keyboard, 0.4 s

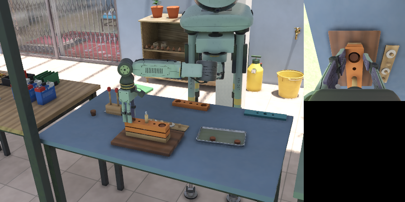R -143 709 1390, 0 100 0, 42 0 91, 46. Base. Camera 826, -2 42 91, 100 6 0

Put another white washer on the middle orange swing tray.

> d2 r28 w1
